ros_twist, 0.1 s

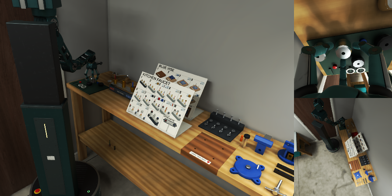R 538 -152 45, 0 1 -100, -99 -11 0, 58, tips 0 -37 152, 32 19 153, -32 19 152. Base. Camera -1285 -526 791, 89 -6 -45, -4 -100 5

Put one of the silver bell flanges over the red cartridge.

twist: {linear: {x: 0.000, y: 0.000, z: 0.000}, angular: {x: 0.00, y: 0.00, z: 0.00}}
gripper: {position: 0.050}
thumb: {thumb_x: 0.000, thumb_y: 0.030, thumb_z: 0.000}
index: {index_x: -0.020, index_y: -0.010, index_z: 0.000}
middle: {middle_x: 0.020, middle_y: -0.010, middle_z: 0.000}
cmd_vel: {linear: {x: 0.000, y: 0.000}, angular: {z: 0.00}}
